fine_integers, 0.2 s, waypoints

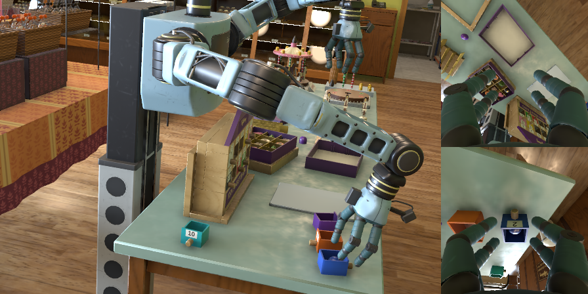R 494 -333 50, -30 -7 -95, 25 -97 0, 49, tips 19 -33 131, 19 33 131, -19 33 131, -19 -32 131. L 423 278 319, 1 0 -100, 64 -77 0, 54, tips 19 36 131, 19 -35 131, -19 -35 131, -19 36 131. Base. Camera 433 -1386 582, -20 93 -32, 97 23 9
49363,-33342,5031,30446,3808,-4883,4925,1857,-3281,13089,1857,3265,13120,-1857,3261,13103,-1857,-3229,13088,42317,27841,31870,29546,10674,90,5448,1857,3560,13115,1857,-3508,13124,-1857,-3498,13123,-1857,3553,13100,0,0,0

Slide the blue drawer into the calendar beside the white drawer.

50482,-33059,2958,30435,3821,-4865,4376,1857,-2781,13089,1857,2765,13121,-1857,2761,13103,-1857,-2729,13088,42365,27868,31843,29545,10672,81,5432,1857,3557,13119,1857,-3502,13130,-1857,-3577,13130,-1857,3584,13102,-8,10,-1
